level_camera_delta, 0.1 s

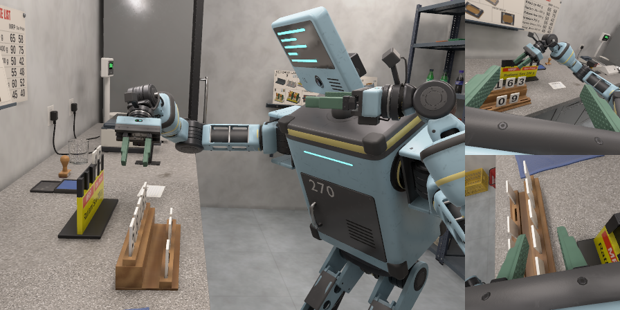R -221 246 997, 8 66 -75, -99 0 -11, 40. L 186 58 859, -86 7 50, 50 -5 87, 110. Base. Camera 439, 2 21 98, 100 -7 0

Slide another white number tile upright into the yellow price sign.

R540516465500500500500 L500500500 B500500500
